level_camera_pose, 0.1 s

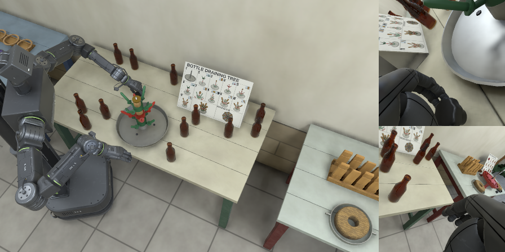R -345 1379 718, 0 100 0, 99 0 16, 81, tips 13 -10 103, 18 89 104, 3 90 105, -11 90 102, -24 88 86. L -347 1673 1328, 5 98 17, -96 0 27, 32, tips 13 -17 104, 20 -62 105, 5 -60 105, -8 -34 50, -18 -34 44. Base. Camera 1727, -1 84 54, 100 1 0
R414845430500600500599500516081t500500500i500500500m500500500r500500500l500500500 L413918582505598517404500527032t500500500i500500500m500500500r500500500l500500500 B500500500

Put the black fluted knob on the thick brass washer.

L413912582504599517404500527017t502479494i498513497m500510497r500499498
